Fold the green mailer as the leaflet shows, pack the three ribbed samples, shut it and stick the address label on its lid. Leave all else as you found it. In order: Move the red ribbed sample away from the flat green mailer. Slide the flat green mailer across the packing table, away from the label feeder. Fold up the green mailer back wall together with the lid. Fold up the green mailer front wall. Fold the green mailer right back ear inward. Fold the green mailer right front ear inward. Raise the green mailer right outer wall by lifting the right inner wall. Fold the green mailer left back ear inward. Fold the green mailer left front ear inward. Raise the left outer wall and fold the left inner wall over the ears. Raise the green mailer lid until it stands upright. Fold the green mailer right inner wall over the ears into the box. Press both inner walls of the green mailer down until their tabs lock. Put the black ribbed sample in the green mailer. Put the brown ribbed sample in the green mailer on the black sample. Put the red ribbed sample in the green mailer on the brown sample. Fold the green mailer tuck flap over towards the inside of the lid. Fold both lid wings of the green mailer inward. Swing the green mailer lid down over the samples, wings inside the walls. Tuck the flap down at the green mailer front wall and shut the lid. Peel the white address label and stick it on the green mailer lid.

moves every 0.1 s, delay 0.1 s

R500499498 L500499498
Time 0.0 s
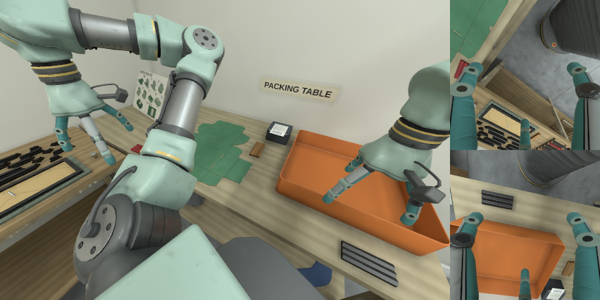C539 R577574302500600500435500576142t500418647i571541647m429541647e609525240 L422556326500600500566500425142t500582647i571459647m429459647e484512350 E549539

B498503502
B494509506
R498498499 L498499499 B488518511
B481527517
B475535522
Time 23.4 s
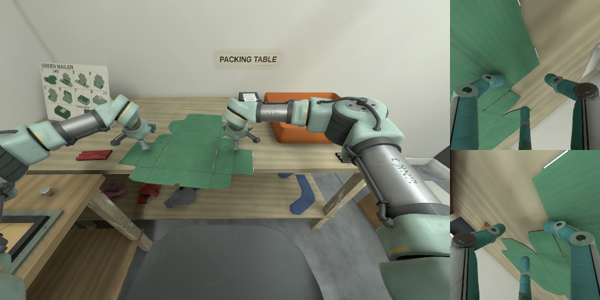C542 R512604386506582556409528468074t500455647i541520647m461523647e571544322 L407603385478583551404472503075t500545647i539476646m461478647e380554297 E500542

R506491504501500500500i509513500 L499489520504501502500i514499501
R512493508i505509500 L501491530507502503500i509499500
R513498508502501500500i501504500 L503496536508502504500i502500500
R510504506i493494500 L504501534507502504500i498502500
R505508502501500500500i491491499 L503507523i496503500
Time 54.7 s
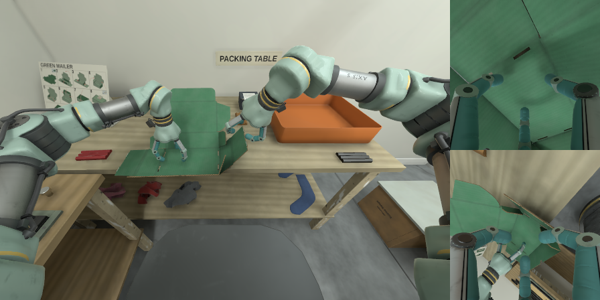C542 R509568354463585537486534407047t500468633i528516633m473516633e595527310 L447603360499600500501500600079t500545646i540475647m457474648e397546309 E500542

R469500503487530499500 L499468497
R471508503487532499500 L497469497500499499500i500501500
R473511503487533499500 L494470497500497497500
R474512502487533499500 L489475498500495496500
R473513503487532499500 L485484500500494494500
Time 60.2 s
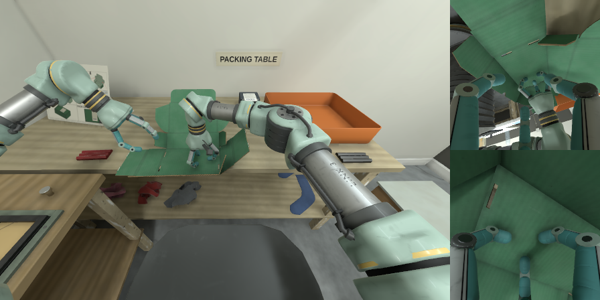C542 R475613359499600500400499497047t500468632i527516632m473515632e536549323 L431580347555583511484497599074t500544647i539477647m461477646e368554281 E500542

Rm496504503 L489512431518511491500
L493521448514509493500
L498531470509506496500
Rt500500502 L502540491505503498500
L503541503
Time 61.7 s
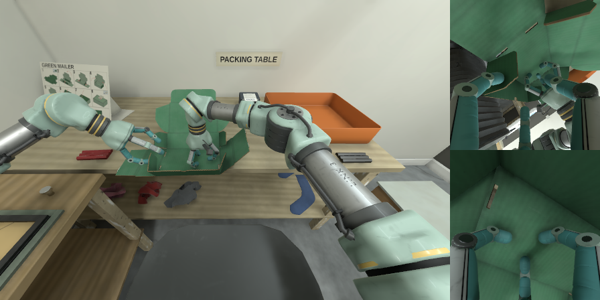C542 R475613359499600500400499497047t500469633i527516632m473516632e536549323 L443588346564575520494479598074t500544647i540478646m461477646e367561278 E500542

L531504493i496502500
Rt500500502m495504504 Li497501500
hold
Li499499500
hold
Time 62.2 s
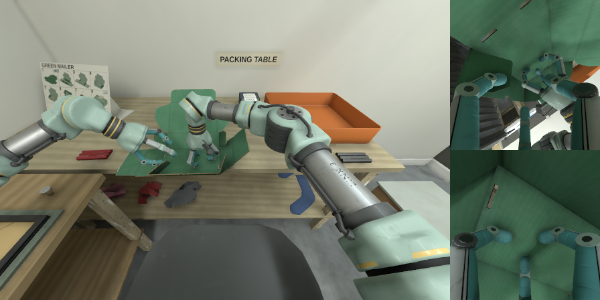C542 R475613359499600500400499497047t500469633i527516633m473516633e536549323 L449589345564575520494479598072t500544647i538479646m461477646e368563281 E500542

L501499500
Li500499501
Li500498501
hold
L500499501
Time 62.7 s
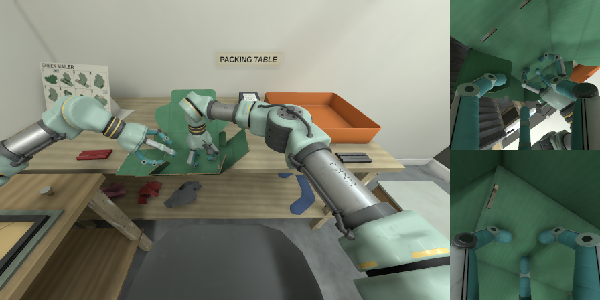C542 R475613359499600500400499497047t500469633i527516633m473516633e536549323 L449589345564575520494479598073t500544647i537478647m461477646e368563281 E500542

Ri505499503 Li501499500
hold
hold
L482500499t500497497i498502496m504503496
Rm494504503 L463501498t500492492i490506486m511507486
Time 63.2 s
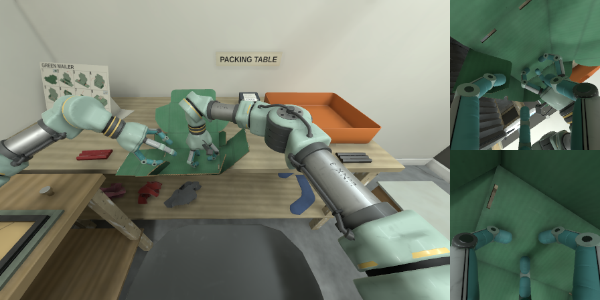C542 R475613359499600500400499497047t500469633i527516633m473516633e535549323 L448589345564575520495479598071t500544646i537478646m462478645e368563280 E500542

L448503496500498501500t500489488m510506487
L444506493501497503500t500490493i498501500m502501500
L445513487504493508500t500492497i492504499m508504499
L448521480506489512500t500488496i483510493m517509493
L451529476507487515500t500504500i499501495m501501495
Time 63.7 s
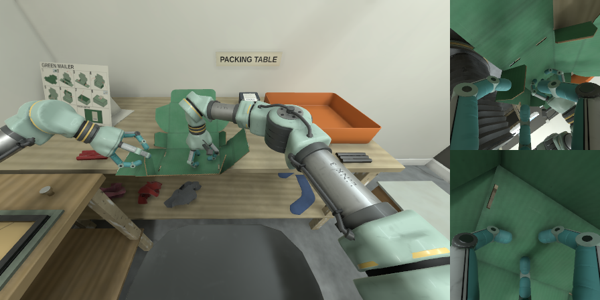C542 R475613359499600500400499497047t500469633i528515633m472516633e536549323 L424594340555579528488474596030t500525634i519489633m481489632e360560265 E500542

Ri504500502 L455534477507487515500t500505497i505497497m494497498
Rm495503503 L461539486505490511500t500506499i509495500
Rt500499501i504501502 L469541496503494507500
L477538507
Rt500499502i504501503 L483531515
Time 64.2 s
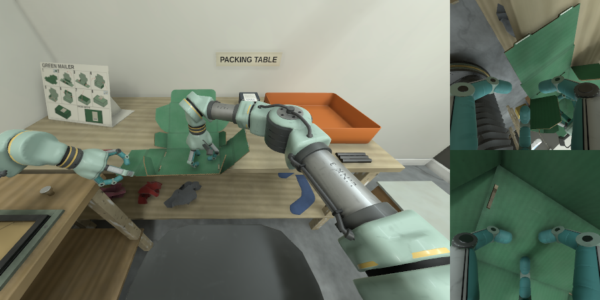C542 R475613359499600500400499497048t500469632i528515632m472516632e536549323 L410609337541583538481467592048t500532633i527484632m473484633e356559251 E500542

Rm496503504 L490519523
L495507527
L500487524501502500500
L503469518502504500500
Ri503502503 L507457512503505500500
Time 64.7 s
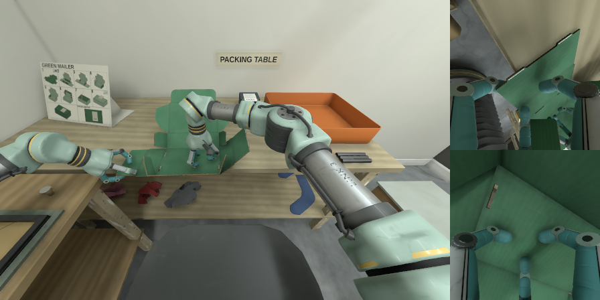C542 R475613359499600500400499497047t500469633i528515632m472516633e536549323 L407610346542582538483466592048t500532633i528484632m472484633e358562258 E500542

Rm496502504 L511453509503505500500
Rm496502503 L516453508502503501500e505489518
L521455508501501502500i499501500
L528458508500498504500i498501500
L533462507499496506500
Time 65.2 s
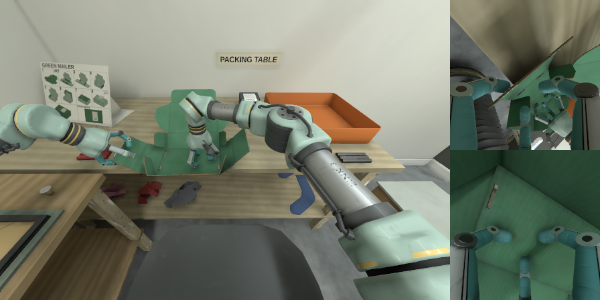C542 R475613359499600500400499497047t500469633i528515633m472516633e536549323 L415590350541583539487463592049t500532633i529483633m472484633e360558265 E500542

Rm497502503 L538467507499495508500t500500499
Rt500500502i503503503 L541471506500494510500
L545477506502494512500i497502499
L545482505503495513500
L534488503502497510500
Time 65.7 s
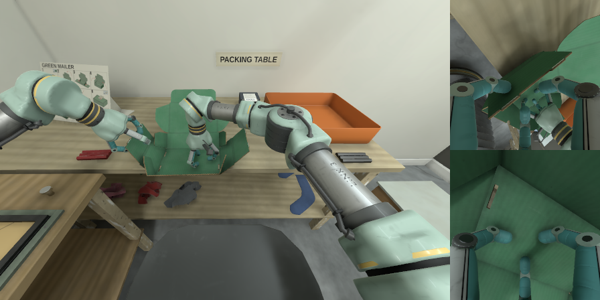C542 R475613359499600500400499497047t500469633i528516633m472517633e536549323 L429581353526587542485461591048t500532632i528484633m472484633e368553281 E500542

Rm497501503
Li498501499
L502499500
Rt500499502
Ri502503503 Li498500499
Rm498501503
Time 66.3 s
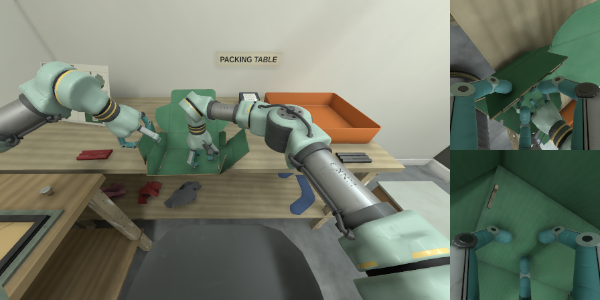C542 R475613359499600500400499497047t500469633i528516633m472516633e536549323 L434580353522588543486459590047t500532632i527485632m472484633e371551285 E500542

L498498500t500501503i503498505m496498505
Rm498500503 L486489497t500506510i508494514m492495513
L471480492500500501500t500519513i520487515m484491512
L458481485498500503500t500521510i521487510m485491508
L452490478496500505500i520488503m488493502
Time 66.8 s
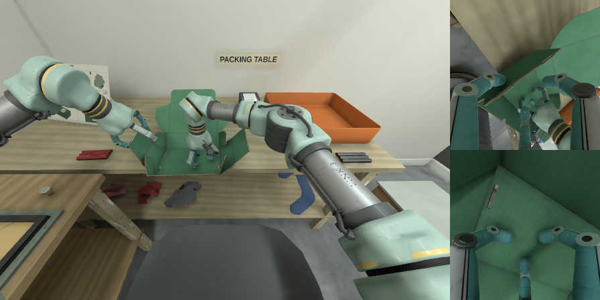C542 R475613359499600500400499497047t500469633i528515633m472516633e536549323 L426575351521588543487459590085t500549645i546473648m458476646e368549280 E500542

L451504472492501508500i513492500m494496501
Rt500499501m498500502 L452515468490501510500i501500498
Ri502504502 L454522465489501512500t500501499i494504498
L454524464489501512500t500501500i493505499
Rm499500502 L454525464489501512500
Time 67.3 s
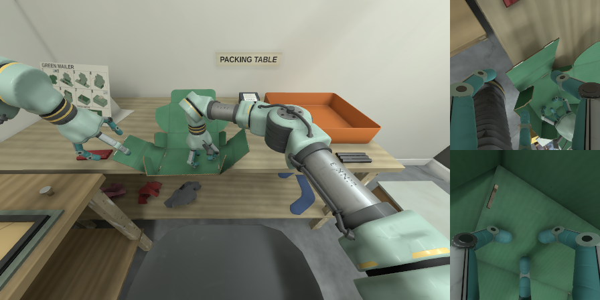C542 R475613359499600500400499497047t500469633i528515632m472516633e536549323 L406581338509595531493470595098t500555646i551471647m452472647e361548267 E500542

Rt500499502 L457524466489501511500i498501500
L469517475492501508500
hold
hold
L500499499499500501500
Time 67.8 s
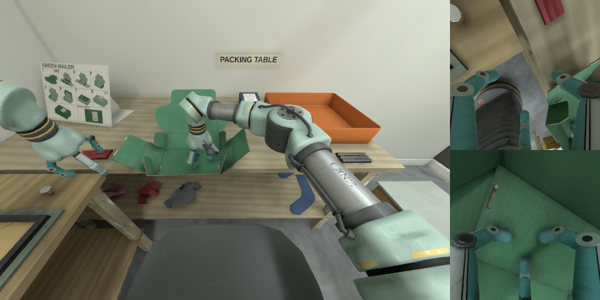C542 R475613359499600500400499497047t500469633i528515632m472516633e536549323 L394588329500598521497479598097t500556647i549472647m452472647e358549259 E500542

L501499500
Ri502505503
hold
Rm500500502 L502508500
Ri501505503 L505523500
Rm500499502 L513530500501500500500
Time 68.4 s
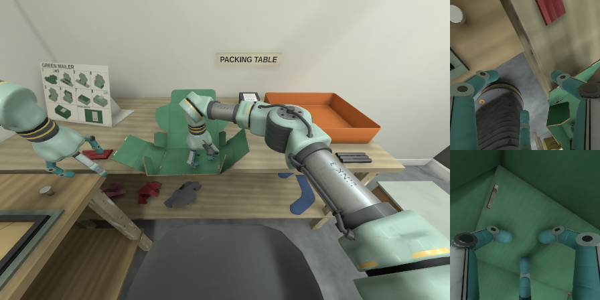C542 R475613359499600500400499497047t500469633i528516632m472516633e536549323 L394589329499598521496479598097t500556647i549472647m452472647e358550259 E500542

Rt500499502 L523526500502500500500
L533512501504500500500
L541498501506500500500
L545490501509500501500
L548489501512500501500e508497522
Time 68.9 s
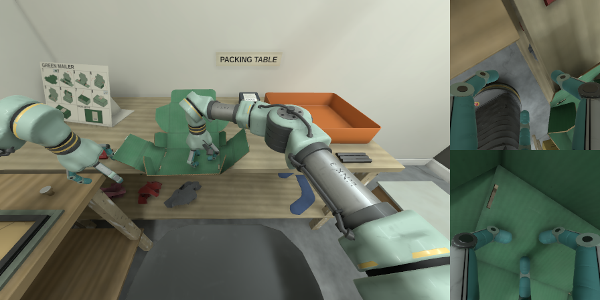C542 R475613359499600500400499497048t500469633i527517633m472516633e536549323 L407595329499596527496473596097t500556647i549472647m452472647e360552264 E500542

L548494502517500501500e509499521
Ri502502503 L549500503520500501500
L542505508518501500500
Ri503501503m501499502 L527504517512501500500
L512502526m499501500
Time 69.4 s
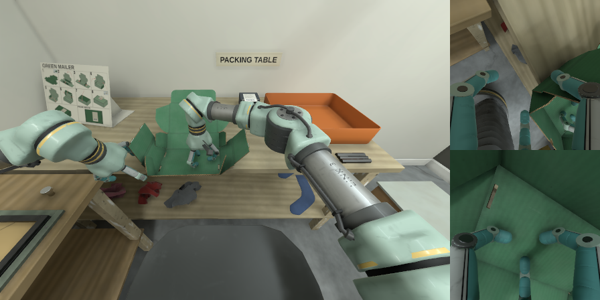C542 R475613359499600500400499497048t500469633i527518633m472516633e536550323 L423595332497588547497452588096t500556647i549472647m452471647e364553273 E500542

L503500531502500500500
Ri503501502 L505499527501500500500m499502500
Ri503500502 L512497517502500500500
Rt500500501m501500501 L519497509503501501500m499504500
L523497504504502502500
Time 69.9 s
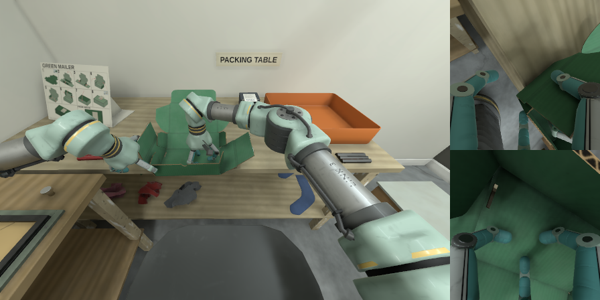C542 R475613359499600500400499497048t500469633i527517633m472516633e536549323 L427595341498586551497449586097t500556647i549472647m452468646e367554280 E500542

L523498504502506504500m498506500
L520500506499511507500
Ri503499502 L514502510494517509500m498507501
Rt500501501 L507504512490522512500m497507501
Rt500501502i503500503 L503505512489522511500m498506500
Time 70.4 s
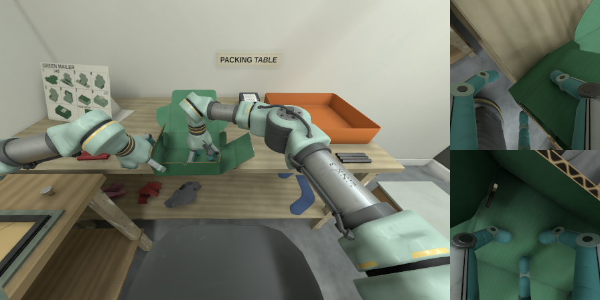C542 R475613359499600500400499497046t500469632i527516632m472514632e536550323 L434595344498587550512451586096t500555647i549472647m451471647e372552287 E500542

Rm501502502 L501505508492515508500
Rm501502502 Lm501502500
Ri504500503m501502502 Lt500496500i494503500m508503500
Rt500499502 Lt500495500i492504500m510503501
Lt500495500
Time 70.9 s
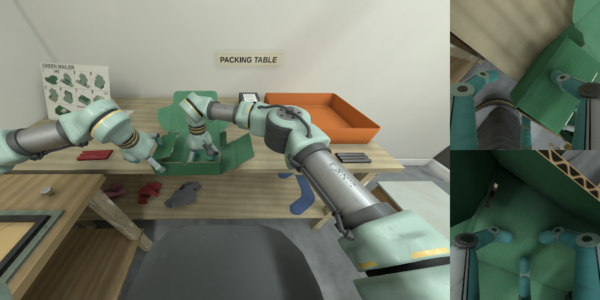C542 R475613359499600500400499497046t500470633i527516632m473515633e535550323 L434596346499590544530459586095t500555646i546473647m449472646e373551288 E500542

Rm500503502 Lt500496500i498501499m507503500
Rt500498502i504499503 Lt500498500i502499500m505503500
R501501498t500496505i509502507m496505506 Lt500499500i504498500m503502500
R501477498t500491511i512503511m493508510 Li504498500m502502500
R501451499t500484513i514505512m490509511 Lt500500501
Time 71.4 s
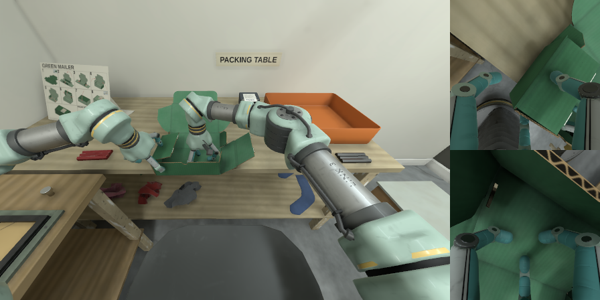C542 R475612359500600500400500497052t500467638i531517638m471518637e535548323 L434596346499590544530459586093t500555646i545474647m451470646e373551288 E500542

R503429501501499502500t500488507i512505508 Li502499500m501502501
R508420507504499505500t500498499i499501500m499499500 Li502499500
R520428520509497513500t500504496i494499497m502496498 Lt500499500m500501500
R531443535514496520500i493498496
R542462549519494527500m501498499
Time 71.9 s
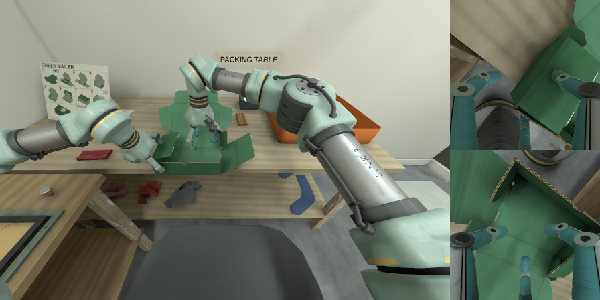C542 R481583367484598510401485493063t500461641i535520641m465520642e546533322 L434596346499590544530459586097t500557647i547472647m451471646e373551288 E500542

R548477555522494531500
R552487558523493533500
R553491558524493534500 Li501500500
R553494558524493534500
R550499557523494532500
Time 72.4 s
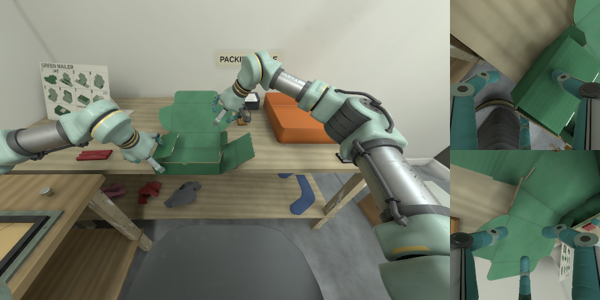C542 R497577389444577532417450475062t500461641i534519641m466519641e578550321 L434596346498590544530459586097t500557646i548473647m451471646e373551287 E500542

R540511555519496526500
R524522550513497519500
R502530542508499511500 Lt500497500m501502500
R484529533 Li499500500
R468520523
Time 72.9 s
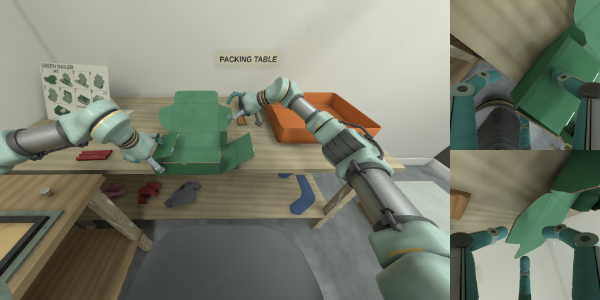C542 R504585409425553541434436461062t500461641i534519641m466519641e575565321 L434596345498590544530459586097t500557646i548473647m451471646e373551287 E500542

R463506513503499498500
R470491498510494494500
R483480484517488490500 Lm501501500
R494475475522484487500 Li501500500
R497471472525483487500
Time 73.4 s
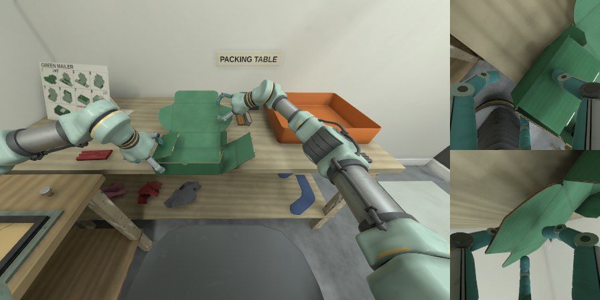C542 R494582408426553541434453442063t500461641i534519641m466519641e569563322 L434596345499590544530459586098t500558646i548473647m450470646e373551287 E500542

R492468470526483487500
R486465469526483489500
R483463467525483489500 Li499500500m502502500
R482464465525484490500
R482465463524485491500t500501499
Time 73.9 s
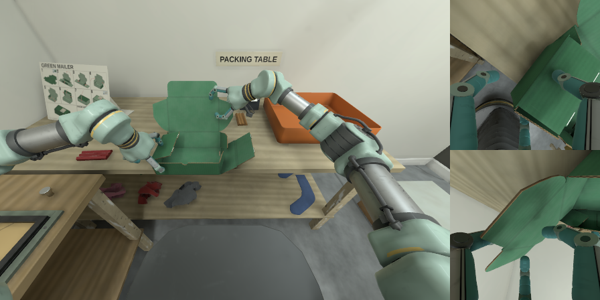C542 R488568396424550543446489416063t500460641i534519641m466519641e578559321 L434596345499590544530459586098t500558646i547472647m451470646e373551287 E500542

R482468460523486491500
R486474455522486491500
R489479450522486490500
R493486446522486489500 Li501500500m501502500
R495491449520488490500 L500502499498501501500t500497500
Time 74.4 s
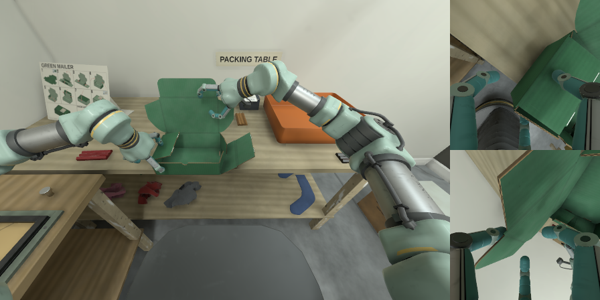C542 R483559377423547543464524410062t500461640i534519641m466519641e585554319 L434596346499590544530459586098t500558646i548473647m451470646e373551287 E500542

R498496464513492493500 L500503500495502501500
Rt500501500 L501504501493502500500
R500499493
Rt500501500
Rt500501501 Lt500499501m500501501
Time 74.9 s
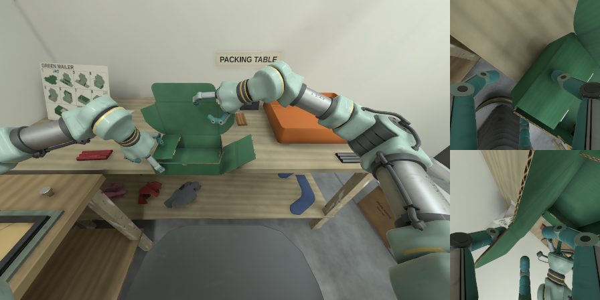C542 R482558370423547543470533411062t500461641i534519641m466519641e589553318 L434597346500592540532463587097t500556646i548473647m451471646e373551288 E500542

L500503499498500501500
hold
Lt500498500i499500500m502502500
Lt500496500i497502500m504504500
R501499499 Lm505504500
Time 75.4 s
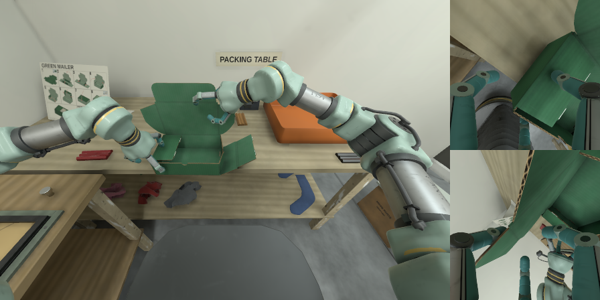C542 R482558370423547543470533410062t500461642i534519641m466519641e589553318 L434597346500592539533463587095t500556646i546473647m451471647e373551289 E500542

Rt500501499 Li498501500m503503500
R501498499 Lt500497500
Lt500498500i501499500m502502500
R501498499 Lm501502500
Li502499500
Lt500499501
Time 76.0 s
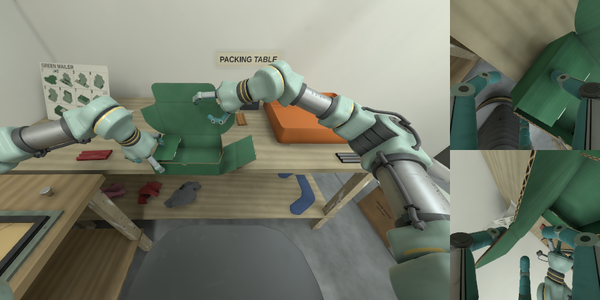C542 R482558370423547543470533410062t500461641i534519641m466519641e589553318 L434597346500592539533463587095t500556646i546473647m451471646e374551289 E500542

R502499499t500499501i501501502m499501501 Lm500501500
R515494500t500488506i509505506m492505505
R534488503t500479506i514509505m486508505
R554487499t500479504i512507503 Li501499500
R566490490t500492501m493504501
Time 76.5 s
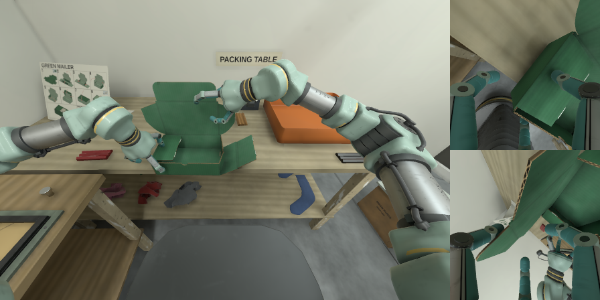C542 R491555371423547543470533410094t500442647i546527646m454526646e595552315 L434597346500592539533463587096t500556647i547473647m451471646e374551289 E500542

R570499478498503498500t500501499
R570508469495508496500t500504499
R562517466489516493500
R552524466483523491500t500501500
R543528468479529489500
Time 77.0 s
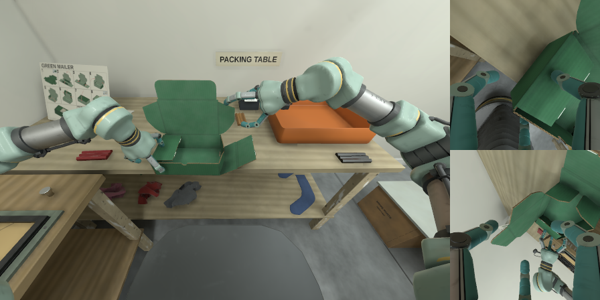C542 R516558361430553548462528412096t500443646i548528646m452528647e615551301 L434597346500592539533463587096t500556647i548472647m451471646e373551289 E500542

R538529470478532488500
R537529472478533487500
R536529473478533487500
R536529473477533487500
R536530473477533487500
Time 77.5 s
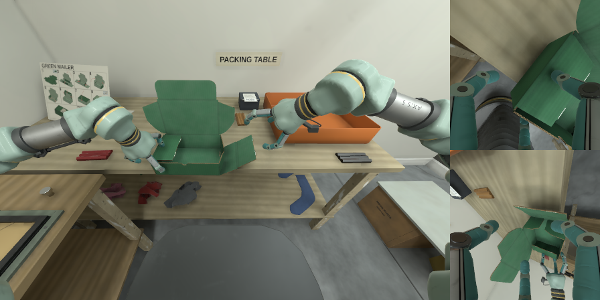C542 R534573349468580550426512434096t500444646i549528646m452528647e618542298 L434597346500592539533463587097t500556647i548472647m451471646e373551289 E500542

R536530473477533486500
R535530473477532486500
R525534477482525489500
R510539483
R495543488
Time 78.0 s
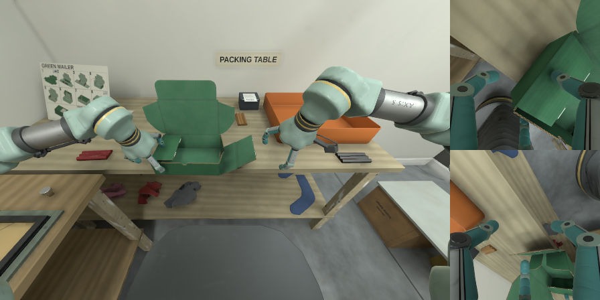C542 R547585339498594533408511463096t500444647i549528646m452528647e615539300 L434597346500592539533463587096t500556647i548472647m451471646e373551289 E500542

R485543491
R475529494
R465510496
R460489499
R459475499500500500500
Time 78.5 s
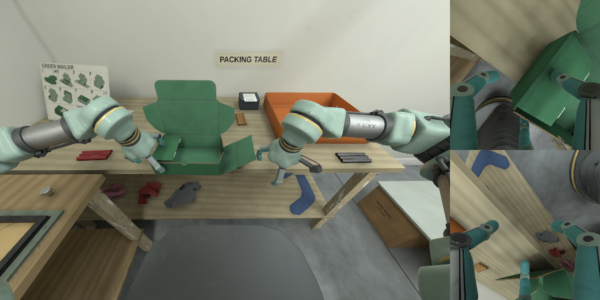C542 R539598336500595531407511466095t500444647i549528646m452525647e606544308 L434597346499592539532463587096t500557647i548472647m451471646e373551289 E500542

R463470500m499504500e465475518 L504500500498501501500t500499500i501500500
R468472499e469476514 L510499502497503501500
R477480499m499505500e477485510 L512498502
R487489499e486493506
hold
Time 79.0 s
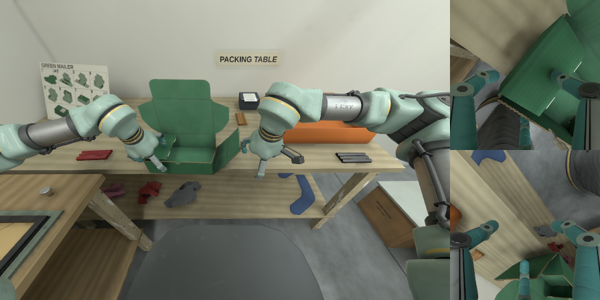C542 R525588336500595531407511466097t500443647i549528646m452529647e595537313 L437597347500593537535466587096t500556647i548472647m451471646e376550291 E500542

hold
R500497499
Rm500499500
hold
R492495499 L507498499
